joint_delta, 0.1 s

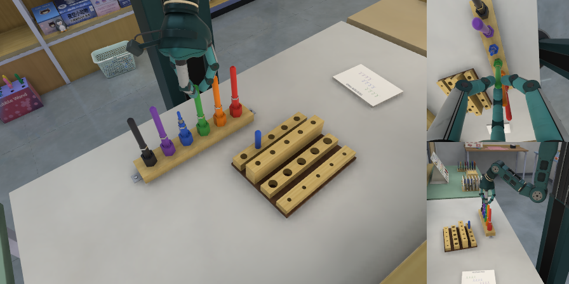R joints 37 -5 128 -8 -83 -170, 322 -199 170, 0 0 -100, -66 75 0, 14, tips 0 -14 152, 14 8 153, -13 8 153. Torso joints 817. Camera 746 -411 546, -56 31 -77, 59 80 -11

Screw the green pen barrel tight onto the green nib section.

R485503496456490559486t500507497i491495495m509495495
